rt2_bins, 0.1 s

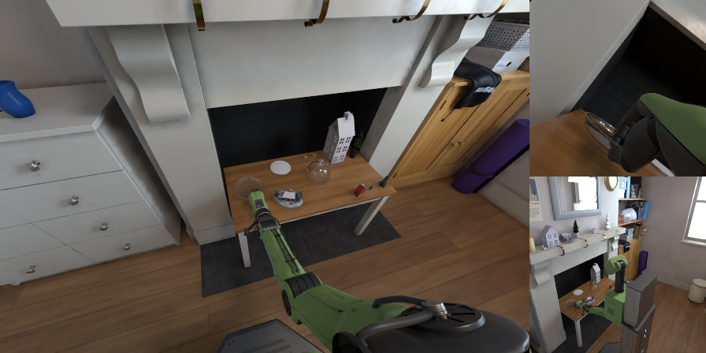R 688 -99 27, 70 3 -71, 71 3 70, 0, tips 15 38 123, 20 53 125, 4 53 124, -12 57 121. Base. Head -14 45. Camera 129 -20 732, 69 -17 -70, -25 -97 0

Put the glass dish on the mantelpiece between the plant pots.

0 128 128 130 128 128 128 255 128 128 128 128 128 128 128 128 128 128 128 128 128 128 128 128 128
